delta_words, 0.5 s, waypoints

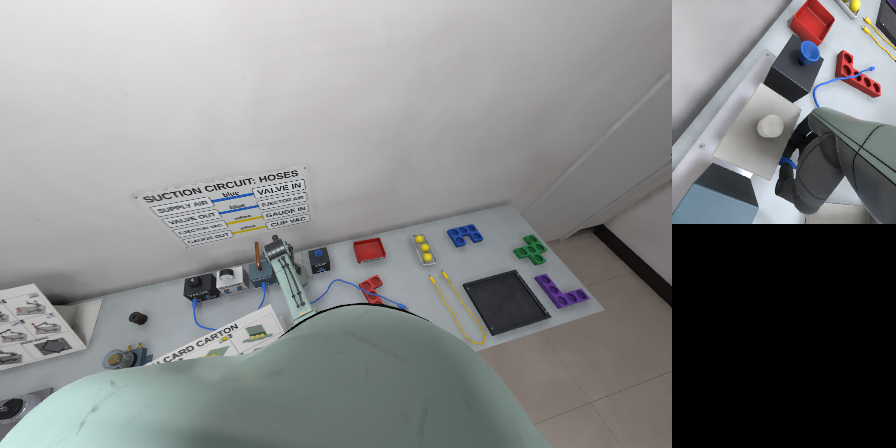R -199 944 377, -49 86 -12, 86 51 8, 0, tips 18 42 127, 24 68 131, 8 54 76, -14 52 67. Base. Head 20 55. Camera 993, 0 81 58, 100 0 0

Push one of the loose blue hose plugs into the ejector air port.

R up 2 near 4 tipaway 1t507521488i505479485m500499501r500500500 B500500500
